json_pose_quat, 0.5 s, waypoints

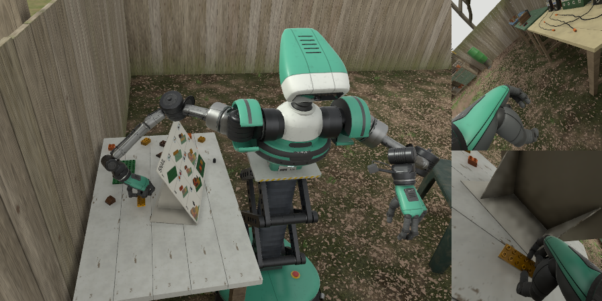R -23 -601 42, 1 -1 -100, -3 100 -1, 16, tips 17 25 107, 17 67 108, 6 45 63, -10 42 57, -22 42 51. L 462 192 265, 0 0 -100, -100 0 0, 53, tips 15 -13 124, 24 -81 126, 6 -81 125, -10 -40 66, -21 -39 60. Base. Camera 1074 -493 1001, -81 18 -55, 18 98 5
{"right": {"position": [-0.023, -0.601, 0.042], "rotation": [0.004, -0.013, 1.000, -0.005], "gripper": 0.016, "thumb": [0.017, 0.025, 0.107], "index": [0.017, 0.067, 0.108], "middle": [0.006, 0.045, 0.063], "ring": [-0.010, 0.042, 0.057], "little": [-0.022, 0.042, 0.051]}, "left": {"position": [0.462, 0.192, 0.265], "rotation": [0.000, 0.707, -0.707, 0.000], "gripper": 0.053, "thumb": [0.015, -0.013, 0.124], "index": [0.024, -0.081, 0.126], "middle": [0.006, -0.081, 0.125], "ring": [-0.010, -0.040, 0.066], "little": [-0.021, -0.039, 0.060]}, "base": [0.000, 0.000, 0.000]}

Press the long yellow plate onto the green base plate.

{"right": {"position": [0.090, -0.603, 0.128], "rotation": [0.004, 0.078, 0.997, -0.004], "gripper": 0.001, "thumb": [0.017, 0.033, 0.104], "index": [0.019, 0.057, 0.104], "ring": [-0.011, 0.042, 0.056], "little": [-0.021, 0.041, 0.052]}, "left": {"gripper": 0.052}}
